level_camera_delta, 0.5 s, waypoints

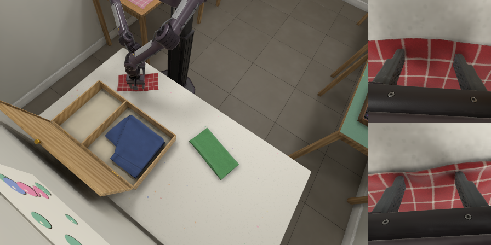R -221 1189 910, 1 98 -19, 100 0 5, 70. L -216 1189 809, -1 99 10, -100 0 -5, 69. Base. Camera 1208, 8 90 42, 100 -9 0

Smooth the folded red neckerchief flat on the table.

R500503499 L500507501 B500500500
